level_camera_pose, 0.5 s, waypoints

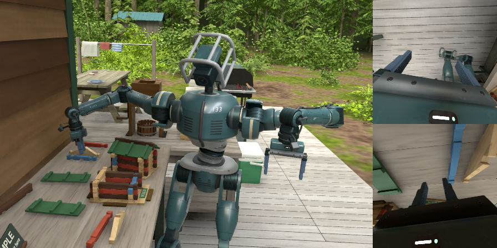R -529 641 1586, 19 98 3, -12 0 99, 37. L 364 485 1048, 0 100 0, -96 0 28, 110. Base. Camera 722, 1 29 96, 100 -4 0
R368660647519598503488500599037 L591621512500600500404500528110 B500500500

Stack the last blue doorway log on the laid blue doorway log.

R359667662520598499506500600037
